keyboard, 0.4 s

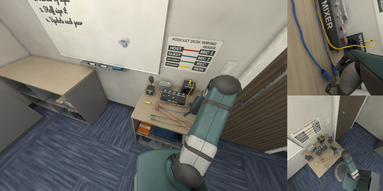R 459 766 510, 47 88 3, -1 -3 100, 13, tips 18 28 107, 18 66 107, 6 44 75. Base. Camera 790, 0 74 68, 100 0 0

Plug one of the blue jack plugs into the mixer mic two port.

> a2 f20 s5 q1 l1
